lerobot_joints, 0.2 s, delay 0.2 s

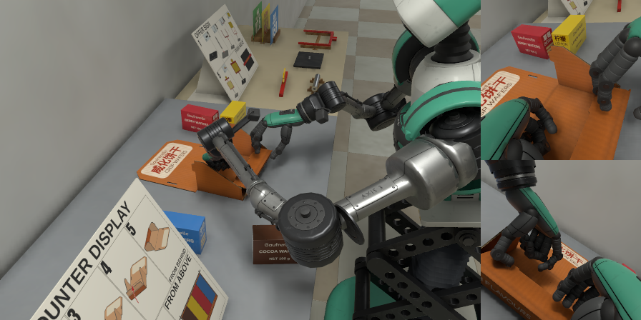R joints 26 33 -41 140 1 -82 53, 449 -55 62, 29 18 -94, 95 6 30, 29, tips 15 25 125, 21 68 126, 4 69 125, -12 68 121, -28 71 109. L joints 75 38 -69 92 91 -62 4, 510 16 36, -36 -20 -91, -64 76 8, 30, tips 15 -16 107, 16 -77 108, 6 -44 74, -10 -41 66, -21 -39 60. Torso joints 188. Base. Camera 271 911 683, 21 -81 -55, -97 -24 -1
{"right_j1.pos": 26.2, "right_j2.pos": 33.3, "right_j3.pos": -40.6, "right_j4.pos": 139.8, "right_j5.pos": 1.3, "right_j6.pos": -82.1, "right_j7.pos": 53.5, "right_grip.pos": 30, "right_thumb_x.pos": 15.3, "right_thumb_y.pos": 24.7, "right_thumb_z.pos": 124.9, "right_index_x.pos": 21.1, "right_index_y.pos": 68.3, "right_index_z.pos": 125.5, "right_middle_x.pos": 3.9, "right_middle_y.pos": 68.7, "right_middle_z.pos": 124.9, "right_ring_x.pos": -12.1, "right_ring_y.pos": 68.5, "right_ring_z.pos": 121.5, "right_little_x.pos": -27.8, "right_little_y.pos": 71.4, "right_little_z.pos": 109.4, "left_j1.pos": 74.9, "left_j2.pos": 37.7, "left_j3.pos": -69.1, "left_j4.pos": 92.4, "left_j5.pos": 90.9, "left_j6.pos": -61.7, "left_j7.pos": 4.4, "left_grip.pos": 31, "left_thumb_x.pos": 15.5, "left_thumb_y.pos": -15.7, "left_thumb_z.pos": 107.0, "left_index_x.pos": 15.9, "left_index_y.pos": -77.4, "left_index_z.pos": 107.7, "left_middle_x.pos": 6.1, "left_middle_y.pos": -43.7, "left_middle_z.pos": 74.3, "left_ring_x.pos": -9.6, "left_ring_y.pos": -40.5, "left_ring_z.pos": 65.8, "left_little_x.pos": -21.0, "left_little_y.pos": -39.1, "left_little_z.pos": 59.6, "t1.pos": 187.6, "forward.pos": 0.0, "left.pos": 0.0, "turn_left.pos": 0.0}

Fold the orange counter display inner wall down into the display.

{"right_j1.pos": 22.8, "right_j2.pos": 34.9, "right_j3.pos": -42.2, "right_j4.pos": 138.4, "right_j5.pos": -4.0, "right_j6.pos": -76.0, "right_j7.pos": 55.4, "right_grip.pos": 30, "right_thumb_x.pos": 15.2, "right_thumb_y.pos": 24.8, "right_thumb_z.pos": 124.9, "right_index_x.pos": 21.1, "right_index_y.pos": 68.4, "right_index_z.pos": 125.5, "right_middle_x.pos": 3.9, "right_middle_y.pos": 68.8, "right_middle_z.pos": 125.0, "right_ring_x.pos": -12.1, "right_ring_y.pos": 68.4, "right_ring_z.pos": 121.5, "right_little_x.pos": -27.7, "right_little_y.pos": 71.3, "right_little_z.pos": 109.4, "left_j1.pos": 73.9, "left_j2.pos": 37.9, "left_j3.pos": -69.2, "left_j4.pos": 91.6, "left_j5.pos": 91.2, "left_j6.pos": -60.9, "left_j7.pos": 2.7, "left_grip.pos": 31, "left_thumb_x.pos": 8.8, "left_thumb_y.pos": -13.1, "left_thumb_z.pos": 105.2, "left_index_x.pos": 15.7, "left_index_y.pos": -76.9, "left_index_z.pos": 107.3, "left_middle_x.pos": 6.1, "left_middle_y.pos": -43.7, "left_middle_z.pos": 74.4, "left_ring_x.pos": -9.6, "left_ring_y.pos": -40.5, "left_ring_z.pos": 65.9, "left_little_x.pos": -21.3, "left_little_y.pos": -39.1, "left_little_z.pos": 59.7, "t1.pos": 187.2, "forward.pos": 0.1, "left.pos": -0.1, "turn_left.pos": 0.0}
